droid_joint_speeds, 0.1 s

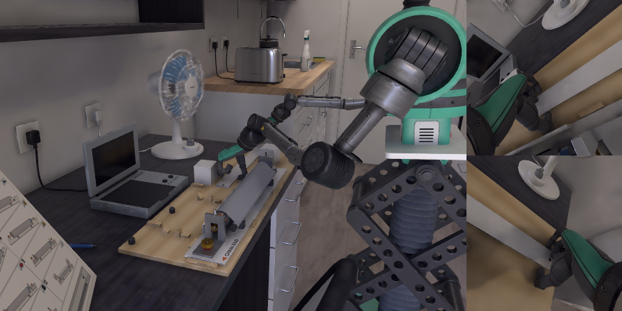R joints 13 43 -13 94 34 -55 15, 523 -349 10, -1 0 -100, 100 0 -1, 32, tips 16 15 108, 16 80 109, 6 44 74, -10 40 66, -21 39 59. L joints 34 10 -49 86 0 -74 49, 527 2 10, -1 1 -100, -100 0 1, 32, tips 16 -15 109, 16 -80 109, 6 -44 74, -10 -40 66, -22 -39 60. Torso joints 266. Base. Camera 98 1131 511, 33 -89 -33, -94 -35 0

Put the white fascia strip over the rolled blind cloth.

[0.02, -0.02, -0.02, -0.05, -0.01, 0.02, -0.02, 0.67, 0.000, 0.000, 0.000, 0.000, 0.000, 0.000, 0.000, 0.000, 0.000, 0.000, 0.000, 0.000, 0.000, 0.000, 0.000, 0.00, 0.00, 0.00, 0.00, 0.00, 0.00, 0.00, 0.66, 0.000, 0.000, 0.000, 0.000, 0.000, 0.000, 0.000, 0.000, 0.000, 0.000, 0.000, 0.000, 0.000, 0.000, 0.000, 0.000, 0.000, 0.000, 0.00]
